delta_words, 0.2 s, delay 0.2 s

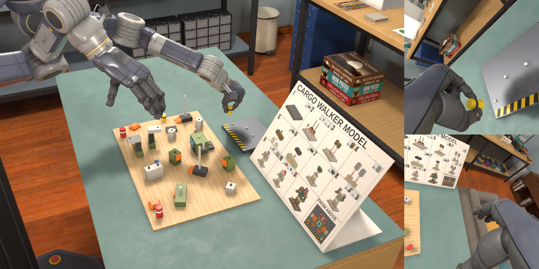R -149 504 809, 0 100 0, 97 0 -25, 96, tips 15 -12 123, 21 106 124, 4 106 125, -13 107 122, -28 104 102. L 92 826 1300, -15 97 21, -84 -1 -55, 5, tips 15 -33 124, 16 -60 125, 7 -45 62, -11 -43 56, -22 -42 51. Base. Camera 914, 0 59 81, 100 1 0

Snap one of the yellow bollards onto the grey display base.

R right 0 tipaway 0 L right 10 down 38 away 2 tipright 1 close 5t501487496i502513496m500501501r500500500l500500500 B500500500
